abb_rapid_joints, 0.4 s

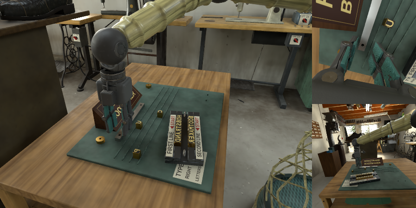R joints 99 -5 67 63 -70 -74 -25, 819 257 62, 0 -1 -100, -100 4 0, 36. Torso joints 499. Base. Camera 585 729 432, 22 -84 -50, -97 -25 0
MoveAbsJ [99.3,-5.3,67.1,62.7,-70.2,-74.3,-24.7], vmax, fine, tool0;
g_MoveTo 36.2;
Set_torso [498.7];
Set_base [0.0,0.0,0.0];

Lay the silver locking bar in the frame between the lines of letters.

MoveAbsJ [98.5,-5.5,66.6,61.8,-70.1,-73.5,-24.9], vmax, fine, tool0;
g_MoveTo 26.2;
